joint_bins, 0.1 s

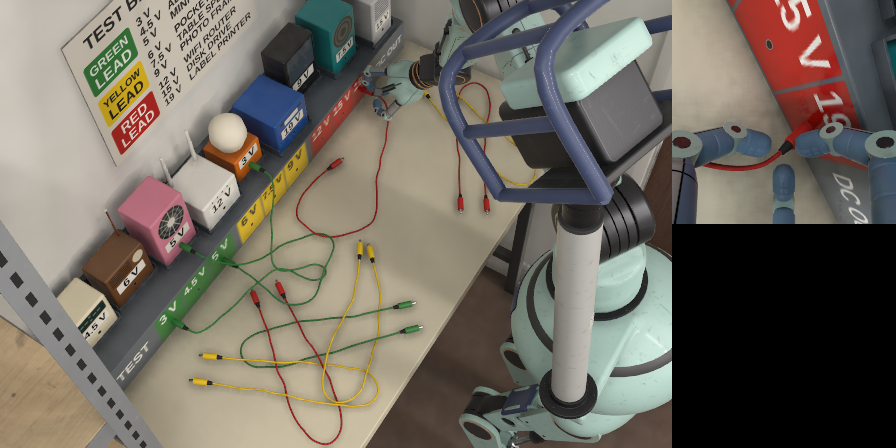R joints 32 48 104 -62 -33 91, 560 -247 31, 69 7 -72, 45 -82 35, 23, tips 0 -20 133, 16 9 133, -17 10 133. Torso joints 287. Base. Camera -164 806 1541, 34 -41 -84, -83 -55 -7

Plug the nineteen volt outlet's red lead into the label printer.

129 126 130 127 128 128 41 128 128 128 128 128 128 128 128 128 128 128 128 128
